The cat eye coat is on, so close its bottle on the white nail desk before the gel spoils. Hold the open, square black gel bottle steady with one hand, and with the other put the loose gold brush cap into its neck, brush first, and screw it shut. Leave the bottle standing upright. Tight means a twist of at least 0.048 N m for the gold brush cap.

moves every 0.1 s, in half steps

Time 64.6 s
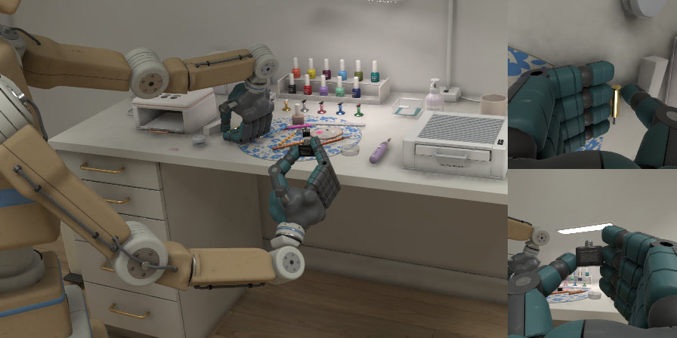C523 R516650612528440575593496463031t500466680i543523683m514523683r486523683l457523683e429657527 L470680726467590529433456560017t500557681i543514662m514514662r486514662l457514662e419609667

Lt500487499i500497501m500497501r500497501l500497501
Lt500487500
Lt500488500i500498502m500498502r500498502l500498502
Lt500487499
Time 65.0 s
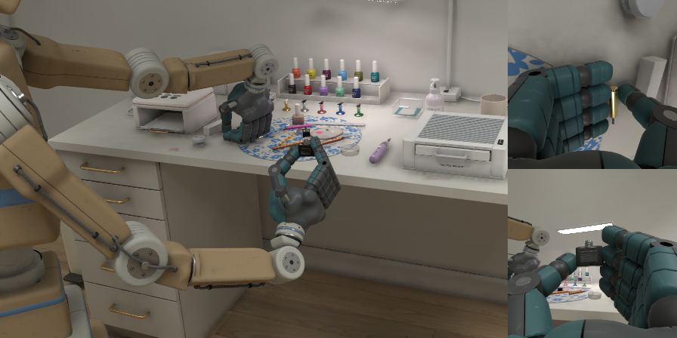C523 R516650612528440575593496463031t500466680i543523683m514523683r486523683l457523683e429657527 L470679726467590529433456560012t500550680i543513662m514513662r486513662l457513662e419609667

Lt500486499i500500502m500500502r500500502l500500502
Lt500487498i500502500m500502500r500502500l500502500
Li500503499m500503499r500503499l500503499
Li500504497m500504497r500504497l500504497
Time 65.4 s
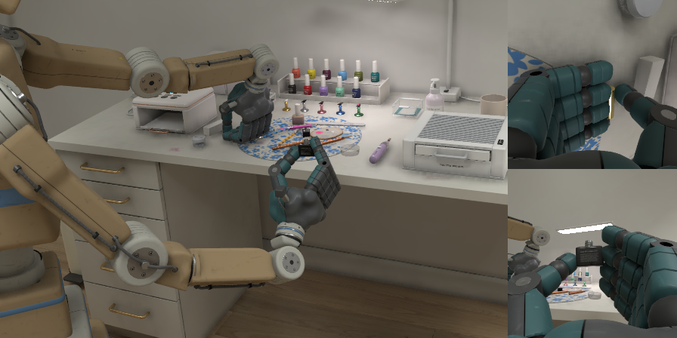C523 R516650612528440575593496463031t500466680i543523683m514523683r486523683l457523683e429657527 L470679726466589530433455559006t500545680i543514663m514514663r486514663l457514663e419609667

Li500504497m500504497r500504497l500504497
Li500503496m500503496r500503496l500503496
Li500502497m500502497r500502497l500502497
Li500500498m500500498r500500498l500500498
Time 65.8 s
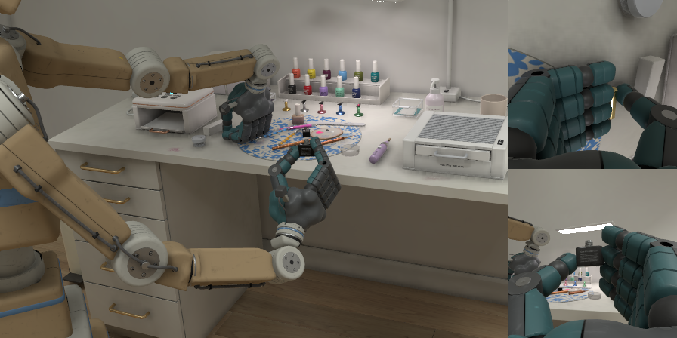C523 R516650612528440575593496463031t500466680i543523683m514523683r486523683l457523683e429657527 L470679726466589530433455559005t500546680i543516661m514516661r486516661l457516661e419609666

Li500498500m500498500r500498500l500498500
Li500497502m500497502r500497502l500497502
L493500492i500496503m500496503r500496503l500496503
L493498492i500497503m500497503r500497503l500497503
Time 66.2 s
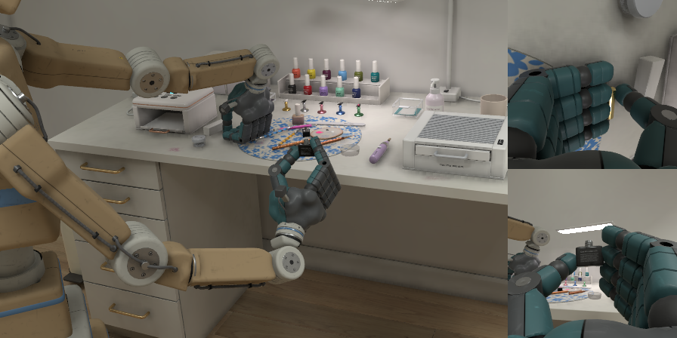C523 R516649612528440575593496463031t500466680i543523683m514523683r486523683l457523683e429657527 L470679726466589530433454559006t500545680i543513662m514513662r486513662l457513662e419608666

L492496490i500499502m500499502r500499502l500499502
L492496490i500502501m500502501r500502501l500502501
L491494492i500504499m500504499r500504499l500504499
L492492494l500504498
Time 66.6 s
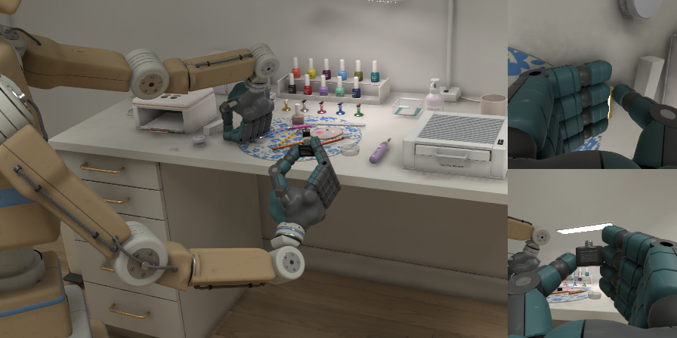C523 R516650612528440575593496462031t500466680i543523683m514523683r486523683l457523683e428657527 L470679726467589530433455560005t500543680i543512664m514512664r486512664l457512664e418610667

L492488494i500505496m500505496r500505496l500505496
L492482494i500505495m500505495r500505495l500505495
L492480494
L492478494
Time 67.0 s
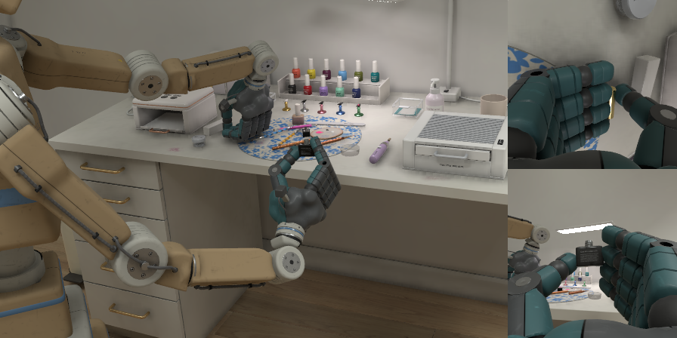C523 R516650612528440575593496463031t500466680i543523683m514523683r486523683l457523683e428657527 L470677726467590529433456560004t500544680i543514662m514514662r486514662l457514662e418611668

L493476492m500504496r500504496
L492478494
L492484494
hold
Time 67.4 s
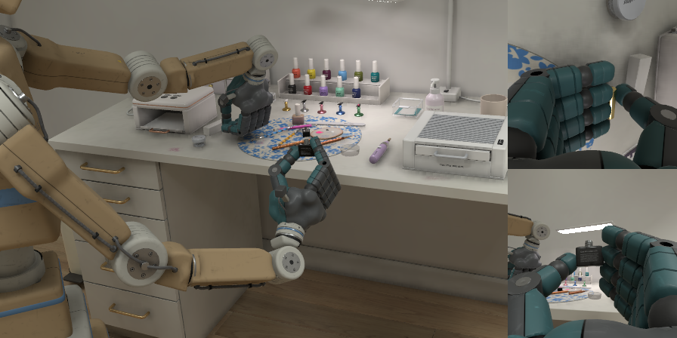C523 R516650612528440575593496463031t500466680i543523683m514523683r486523683l457523683e428657527 L470673725467590529433456560004t500545680i543515661m514515661r486515661l457515661e417611668

hold
L497478492501498497500
R497496497503500501500 L504458488500498494500
R497494497503500503500 L518444477496496487500
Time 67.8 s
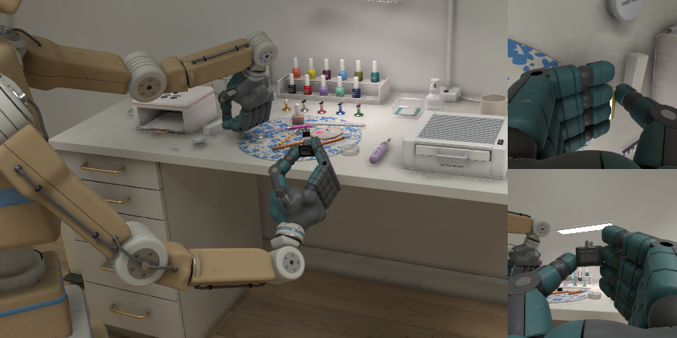C523 R516650612528440575593497462031t500466680i543523683m514523683r486523683l457523683e428657527 L471669725469590529432457559004t500545680i543515661m514515661r486515661l457515661e416612669

R497494497502500506500 L531438466491492480500
R497496497502500506500 L544440456488488470500
R497496497501500504500 L555450444486486465500
R497496497501500504500 L561460435482482464500
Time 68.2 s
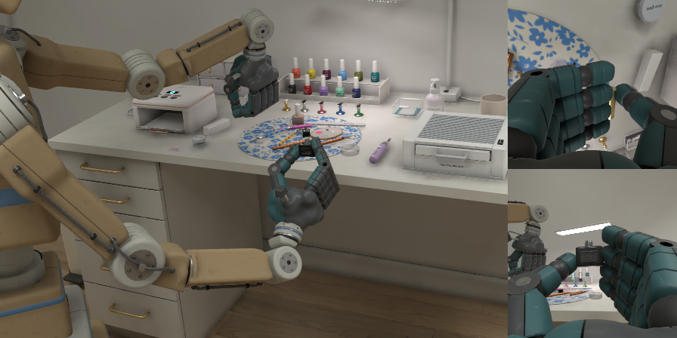C523 R516650612530440574593500463031t500466680i543523683m514523683r486523683l457523683e427658527 L480659717484596521422474557004t500545680i543515661m514515661r486515661l457515661e415611671

R497496497504500505500 L563462430477480461500
L562462427475480462500
R497496497501500502500 L561466423471480465500
L559466419468478467500
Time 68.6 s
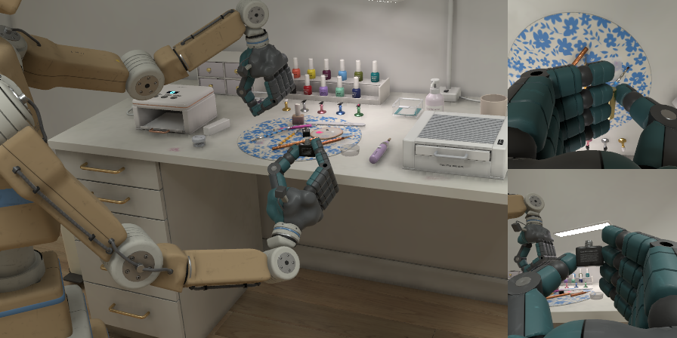C523 R516650612532439573593504463031t500466680i543523683m514523683r486523683l457523683e426658527 L497651700512599502411510543004t500545680i543515661m514515661r486515661l457515661e415611671

L554466416466476467500
L550466416462476468500
L547466413459478472500
L544466411455478473500
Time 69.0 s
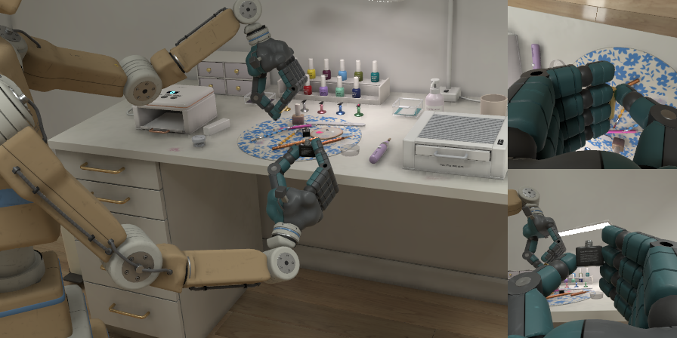C523 R516650612532440573593504463031t500466680i543523683m514523683r486523683l457523683e426658527 L509643682536591481410539520004t500545680i543515661m514515661r486515661l457515661e412615672

L540468411452476476500
L532466413449476479500
L528466413445478480500
L521468417444480483500
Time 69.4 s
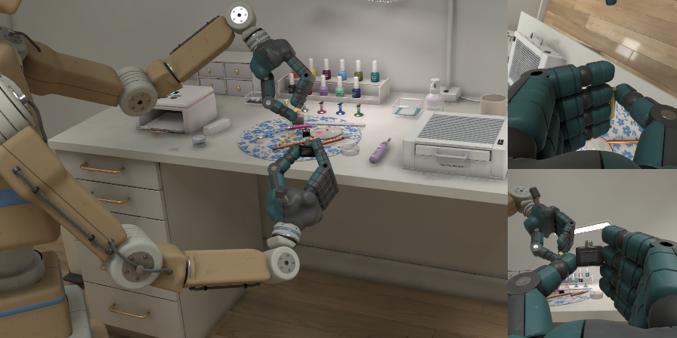C523 R516650612532440573593504463031t500466680i543523683m514523683r486523683l457523683e426658527 L518636662555573459417555486004t500545680i543515661m514515661r486515661l457515661e408623671

L516468421443480487500
L509468427440482491500
L502468432439486493500
L496470438437488496500
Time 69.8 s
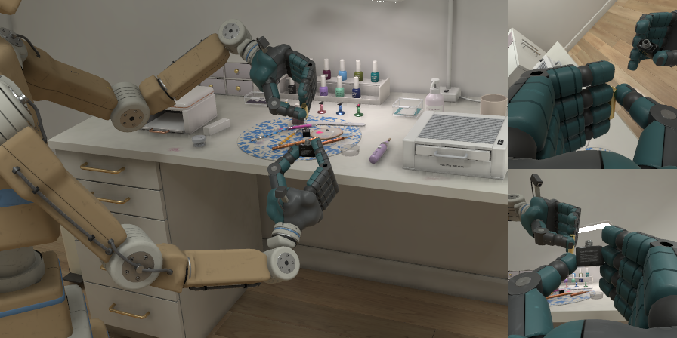C523 R516650612532440573593504463031t500466680i543523683m514523683r486523683l457523683e426658527 L521629646567546441426547452004t500545680i543515661m514515661r486515661l457515661e403632668

L492470444436490498500
L488472451437492500500
L485472456437494502500
L487478460444496502500
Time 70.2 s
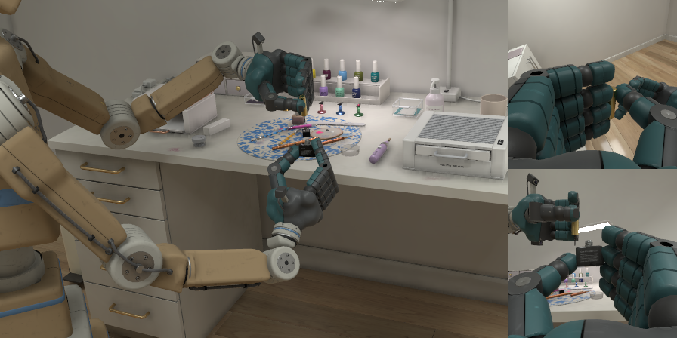C523 R516650612532440573593504463031t500466680i543523683m514523683r486523683l457523683e426658527 L519623637571519432429522433004t500545680i543515661m514515661r486515661l457515661e396642664

L489484461451498504500
L499494460463500502500
L507504458477500501500
L511508465488500502500
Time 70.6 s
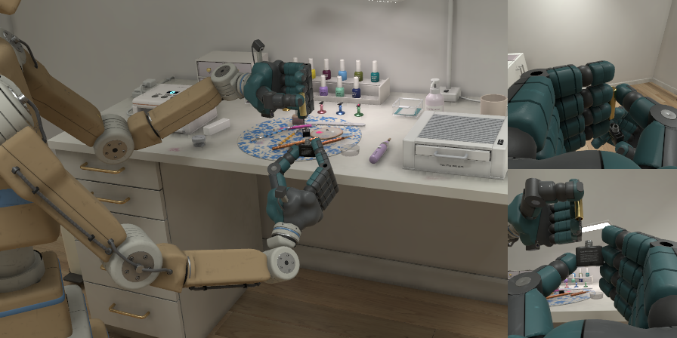C523 R516650612532440573593504463031t500466680i543523683m514523683r486523683l457523683e426658527 L518621628572497430430498428004t500545680i543515661m514515661r486515661l457515661e394648656

L508506474494500500500
L504502486
hold
hold
Rt500515497m500488496
